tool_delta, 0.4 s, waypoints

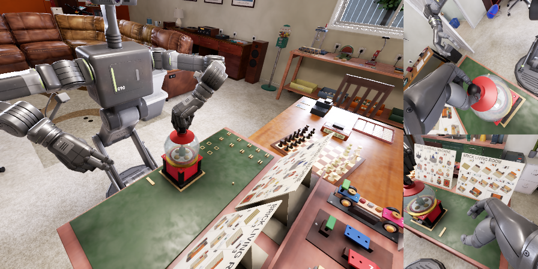R -284 438 433, 34 84 42, 78 0 -63, 49, tips 15 15 125, 24 79 126, 6 79 126, -10 40 66, -22 39 59. L -46 414 596, 0 100 -1, 91 1 41, 11, tips 21 -29 124, 15 -65 125, 6 -45 63, -10 -43 56, -22 -42 51. Base. Camera 680, 4 59 80, 100 -7 0

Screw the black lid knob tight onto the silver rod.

R500500500500500500501t500500500i500500500m500500500r500500499l500500500 L501499499500500520489t494467486i506532485m500500500r500500500l500500500 B500500500
